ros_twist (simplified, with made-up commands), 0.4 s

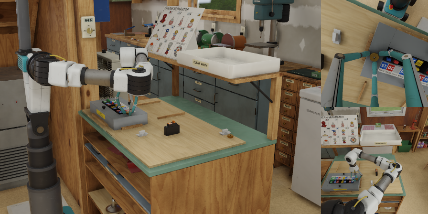R 439 -104 958, 0 0 -100, 17 99 0, 31, tips 0 -22 199, 19 11 199, -18 11 199. Base. Camera -300 -1802 1558, 46 84 -30, 88 -48 -1

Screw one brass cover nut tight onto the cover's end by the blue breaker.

twist: {linear: {x: -0.001, y: 0.002, z: 0.007}, angular: {x: 0.00, y: 0.00, z: 0.81}}
gripper: {position: 0.034}
thumb: {thumb_x: 0.000, thumb_y: -0.003, thumb_z: 0.000}
index: {index_x: 0.003, index_y: 0.002, index_z: 0.000}
middle: {middle_x: -0.004, middle_y: 0.002, middle_z: 0.000}
cmd_vel: {linear: {x: 0.000, y: 0.000}, angular: {z: 0.000}}
